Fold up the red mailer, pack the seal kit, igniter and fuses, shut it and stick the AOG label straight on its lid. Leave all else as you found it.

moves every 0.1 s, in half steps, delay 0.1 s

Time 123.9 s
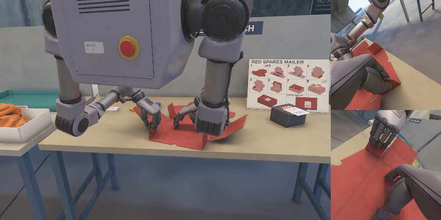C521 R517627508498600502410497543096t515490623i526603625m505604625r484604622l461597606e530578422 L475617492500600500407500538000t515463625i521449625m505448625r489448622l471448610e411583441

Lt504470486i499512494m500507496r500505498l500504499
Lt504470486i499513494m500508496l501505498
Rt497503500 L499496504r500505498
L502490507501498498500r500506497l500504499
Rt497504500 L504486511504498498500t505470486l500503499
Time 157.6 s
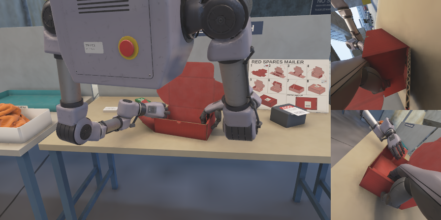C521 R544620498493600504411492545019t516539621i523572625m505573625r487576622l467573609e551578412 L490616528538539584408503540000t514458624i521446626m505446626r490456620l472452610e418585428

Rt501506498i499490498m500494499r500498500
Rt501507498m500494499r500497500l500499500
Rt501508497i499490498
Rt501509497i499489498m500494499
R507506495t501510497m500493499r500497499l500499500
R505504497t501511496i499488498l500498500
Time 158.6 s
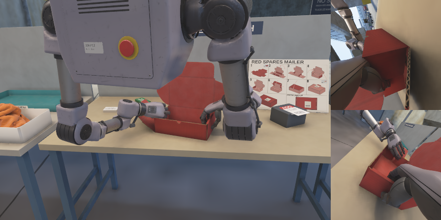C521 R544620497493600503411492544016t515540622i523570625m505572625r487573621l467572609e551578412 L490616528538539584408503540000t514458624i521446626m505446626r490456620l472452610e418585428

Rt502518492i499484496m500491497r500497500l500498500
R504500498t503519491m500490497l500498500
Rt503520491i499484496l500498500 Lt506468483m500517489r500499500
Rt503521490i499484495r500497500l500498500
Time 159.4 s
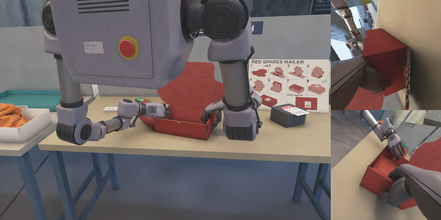C521 R545620497494600503411493545011t515542621i522566625m505568625r487570621l467570610e551578412 L490616527538539584408503540000t514458624i521446626m505446626r489456620l472452610e418585428

Rt504526486i499482494m500490497l499497500
Rr500498500l499497499
Rr500497500l499496499
Rt504524487i499484495m500492498l500498500
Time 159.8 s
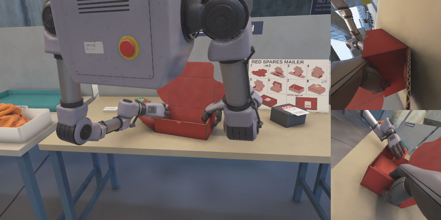C521 R545620497494600503411493545004t515545621i522562624m505564624r487566621l468568609e552578412 L490616527538539584408503540000t514458624i521446626m505446626r490456619l472452610e417585428

Rt504525486r500497500l500499500
hold
Rt505526485i499484494m500491497r500497499l500498500
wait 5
R497500500
hold
hold
R501500498
R504502498t505527485l499498500
R504502498l499498500
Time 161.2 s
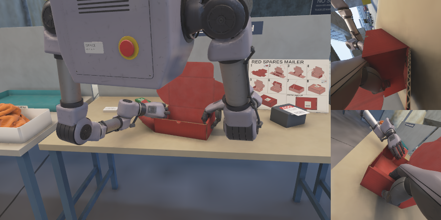C521 R545620497494600503411493544004t515545621i522562624m505564625r488566621l468567609e552578412 L490616527538539584408503540000t514458624i521446626m505446626r489456619l472452610e417585428

Rl499498500
Rl499497500
Rl499497499
Rl499497499
Rr500497499l499498500
Rl499499500
Rl499498500
R504500498l499498500
Rl498498500
Rl498498500
Rt505526485l498498500
Rl498498500
Rl498498500
Rl498497499
Rl498497499
R503502500l498498500
Rl498499500 Lt506469484m500517489
Rl498499500
Rl498498500
Rl498498500
Rl498498500
Rl498498500
Ri499484495l498498500
Rl498498500
R504502498l498498500
Rl498498500
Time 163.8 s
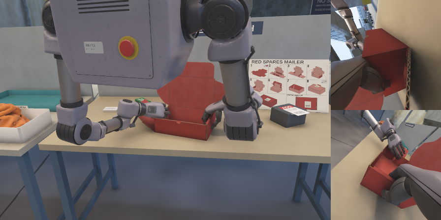C521 R545620497493600503411492544003t516545621i522563625m505564625r488566621l468568609e552578412 L490616527538539584408503540000t514458624i521446626m505446626r489456619l472452610e417585428

Ri499483494m500490496l498498500
Rl498498500
Rl498498500
Rl497498500
Rr500496499l497498500
Rl497498500
R506502500500500500500l497498499
R507506498503500505500l497498499
R507510498507500511500t505526486l497498500
R507514495508502515500l497499500
R507518495507502516500t505525486l497499500
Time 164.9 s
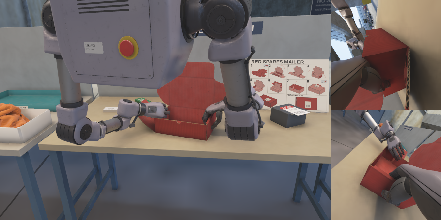C521 R545621497487599506411486543003t516546621i522563625m505564625r488566621l467569609e553578411 L490616527538539584408503540000t514458624i521446626m505446626r489456619l472452610e417585428

R507522495507502516500l497498500
R507524495508502515500m500489496l497497500
R507526495508502515500t504525486i498480492r500496499l500498500
R507530495507504516500
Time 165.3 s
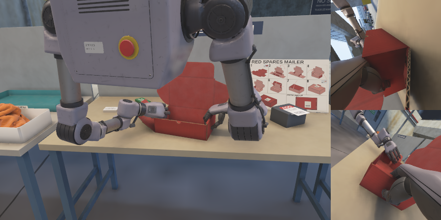C521 R545621497477596512413474542003t516546620i522563625m505565625r487567621l467571609e555578410 L490616527538539584408503540000t514458624i521446626m505446626r489456619l472452610e417585428

Rl500497500
R505530497l500497500
hold
hold
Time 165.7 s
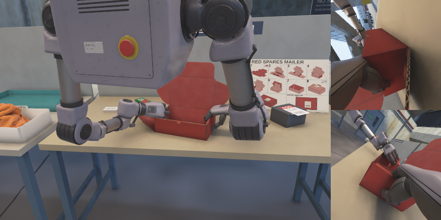C521 R545622497471595514414468540003t516546620i522564624m505564625r487567621l466574609e556577410 L490616528538539584408503540000t514458624i521447626m505446626r489456619l472452610e417585428

hold
R504532495 Li498519491m500518488
R504534495
hold
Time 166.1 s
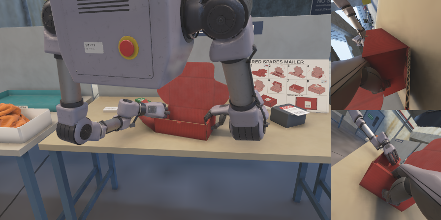C521 R546622497472595515414468540003t516547620i522564624m505564625r487567621l466575609e556578410 L490616528538539584408503540000t514458624i521447626m505446626r489456619l472452610e417585428

R504534495
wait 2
R504538495
R504540495
hold
R504540495
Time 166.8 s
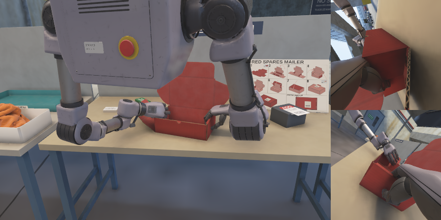C521 R546622497472595515414468540002t516547620i522564624m505565625r487567621l466575609e556578410 L490615528538539584408503540000t514458624i521447626m505446626r489456619l472452610e417585428

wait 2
Rt503520490i499482494m500490496r500497499l500496501 L500508497t506473487i499517492m500517489r500500501
Rt502517492i499484495m500491497 L500510497504500498500t505477490i499515494m500516490
Rt502515494i499485496l500497501 L500510497t505478491i499513495m500515491
Rt501513495i499486497m500492498r500498500l500497500 Lt505479492i499512495
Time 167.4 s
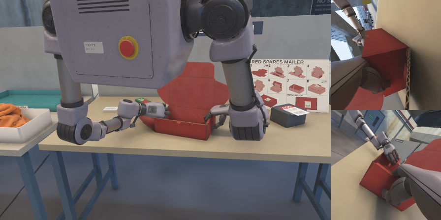C521 R546622497472595515414468540003t516547620i522564624m505565625r487567621l466576609e556578410 L490616528538539584408503540000t514459624i521447626m505447626r490457620l472452610e418585428

Rt501512496m500493498l500498500 Lt504480492i499511495m500514491r500498500
Rt501511496i499487497 Lt504481492
Rl500497500 Li499510496m500513492
Lt504482493
